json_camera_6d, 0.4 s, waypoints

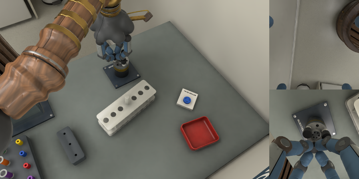R -70 -125 730, -2 50 86, -57 70 -42, 13, tips 0 -16 177, 16 -1 178, 0 17 177, -16 0 177. L -177 -543 982, -2 51 86, -6 86 -51, 195, tips 0 110 179, 110 0 179, 0 -110 179, -110 0 179. Base. Camera 688, 2 -50 -86
{"right": {"position": [-0.070, -0.125, 0.730], "rotation": [0.822, 0.499, -0.274, -0.569, 0.704, -0.424], "gripper": 0.013, "thumb": [0.000, -0.016, 0.177], "index": [0.016, -0.001, 0.178], "middle": [0.000, 0.017, 0.177], "ring": [-0.016, 0.000, 0.177]}, "left": {"position": [-0.177, -0.543, 0.982], "rotation": [0.998, 0.061, -0.011, -0.058, 0.859, -0.508], "gripper": 0.195, "thumb": [0.000, 0.110, 0.179], "index": [0.110, 0.000, 0.179], "middle": [0.000, -0.110, 0.179], "ring": [-0.110, 0.000, 0.179]}, "base": [0.000, 0.000, 0.000]}

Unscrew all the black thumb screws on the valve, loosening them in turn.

{"right": {"position": [-0.070, -0.131, 0.721], "rotation": [0.646, 0.665, -0.375, -0.763, 0.549, -0.340], "gripper": 0.016, "thumb": [0.000, -0.018, 0.177], "index": [0.018, -0.001, 0.178], "middle": [0.000, 0.018, 0.177], "ring": [-0.018, 0.000, 0.177]}, "left": {"position": [-0.177, -0.543, 0.982], "rotation": [0.998, 0.060, -0.012, -0.058, 0.860, -0.507], "gripper": 0.195, "thumb": [0.000, 0.110, 0.179], "index": [0.110, 0.000, 0.179], "middle": [0.000, -0.110, 0.179], "ring": [-0.110, 0.000, 0.179]}, "base": [0.000, 0.000, 0.000]}
